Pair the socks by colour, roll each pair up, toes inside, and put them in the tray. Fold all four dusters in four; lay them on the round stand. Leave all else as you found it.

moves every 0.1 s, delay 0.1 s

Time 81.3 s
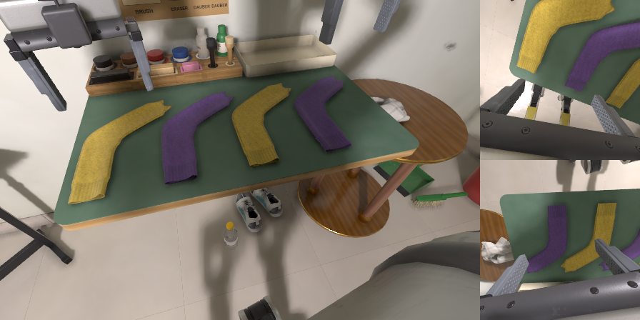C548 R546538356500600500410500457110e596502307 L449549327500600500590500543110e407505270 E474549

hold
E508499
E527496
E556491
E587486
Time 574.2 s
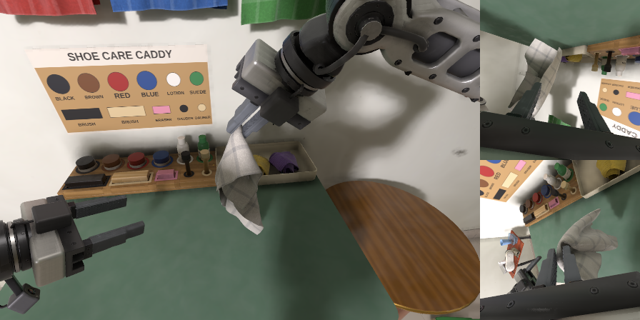C537 R497545333446577535583555508012e593527304 L454575316569532564434495575060e368536231 E490537

R500493500502499502500 L502500497501499493500
R500496500 L502499498
hold
hold
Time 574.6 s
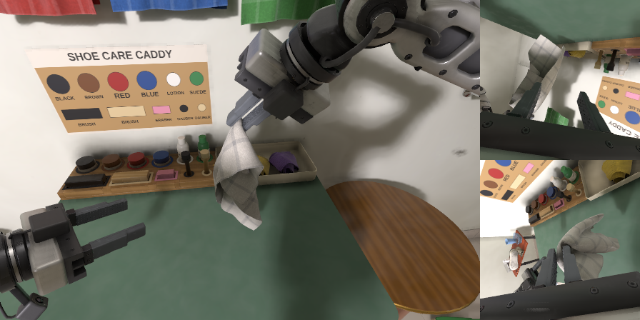C537 R497543333444574536582557510012e595527303 L455575315571526565432500574060e368540229 E490537

hold
hold
hold
hold
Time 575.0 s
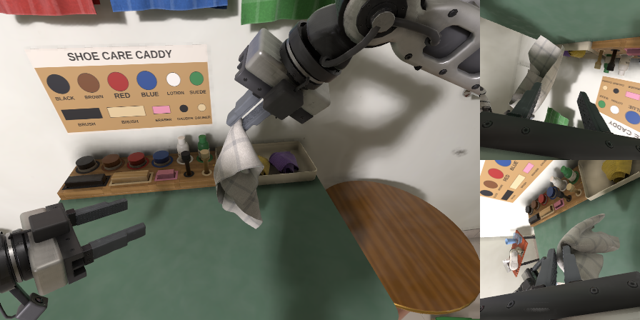C537 R497543333444574536582557510012e595527303 L455575315571526565432499574060e368540229 E490537

hold
hold
hold
hold
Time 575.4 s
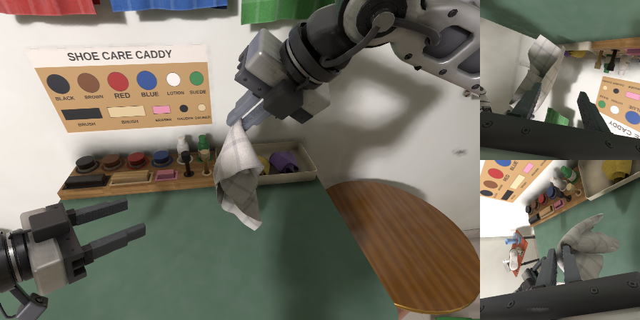C537 R497543333444575536582557510012e595527303 L455575315571526565432499574060e368540229 E490537

hold
hold
hold
hold
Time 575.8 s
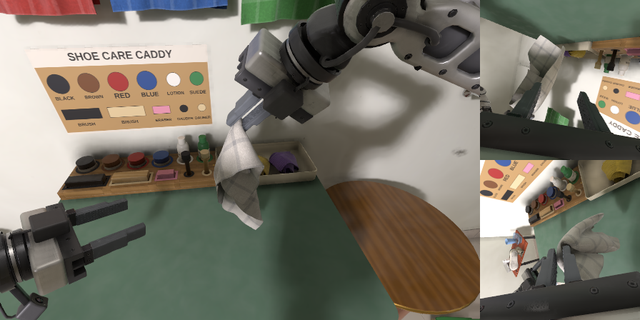C537 R497543333444575536582557510012e595527303 L455575315571526565432499574060e368540229 E490537

hold
hold
hold
hold
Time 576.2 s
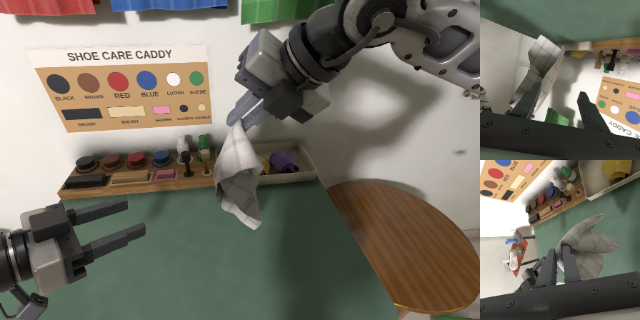C537 R497543333444575536582557510012e595527303 L455575315571526565432499574060e368540229 E490537

hold
hold
hold
hold
hold
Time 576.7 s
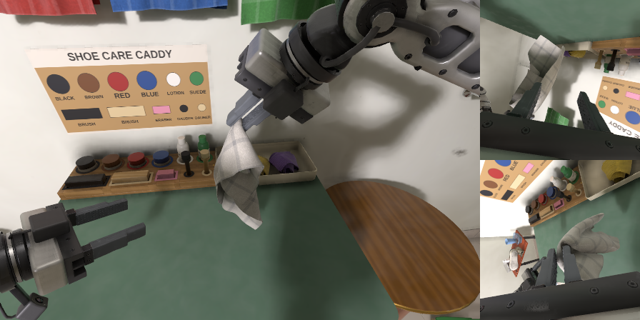C537 R497543333444575536582557510012e595527303 L455575315571526565432499574060e368540229 E490537

hold
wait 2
R500494500500500501500 L501500500501500499500
R500487500500500502500 L501499501502501498500e500494506
R500479500500500502500 L502498502502502497500e500489510
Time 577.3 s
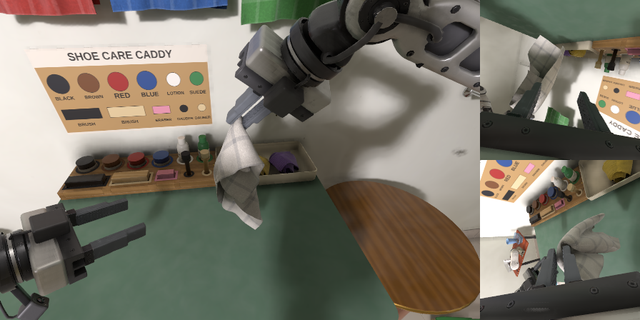C537 R497540333443574536581558510012e595526303 L455575315572524565433500574060e368539230 E490537

R499473500500500503500 L502496503503503496500
R499469500500500503500 L504497502503504495500
R499468500500500503500 L506497502504505495500
R499468500499500504500 L507497503504505494500
